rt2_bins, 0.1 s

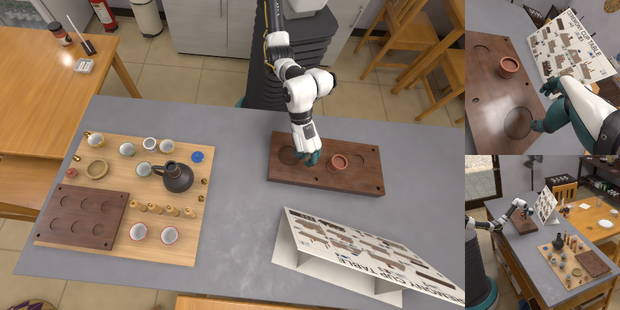R 663 -240 146, 1 0 -100, 97 23 1, 65, tips 15 7 124, 24 86 125, 6 86 125, -10 40 66, -21 40 59. Base. Camera 896 -554 791, -39 12 -91, 24 97 3

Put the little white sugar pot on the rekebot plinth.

0 121 111 128 128 127 119 83 128 128 128 128 128 128 128 128 128 128 128 128 128 128 128 128 128 128
